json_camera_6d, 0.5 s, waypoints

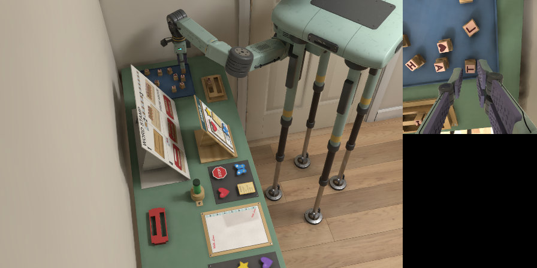R -87 -328 2112, 6 62 78, -2 -78 62, 21. Base. Camera 2316, -5 -62 -79
{"arm": {"position": [-0.087, -0.328, 2.112], "rotation": [-0.998, 0.055, 0.029, -0.025, -0.782, 0.622], "gripper": 0.021}, "base": [0.000, 0.000, 0.000]}

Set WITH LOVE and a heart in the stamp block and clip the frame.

{"arm": {"position": [-0.086, -0.311, 2.134], "rotation": [-0.998, 0.051, 0.029, -0.022, -0.784, 0.621], "gripper": 0.021}, "base": [0.000, 0.000, 0.000]}
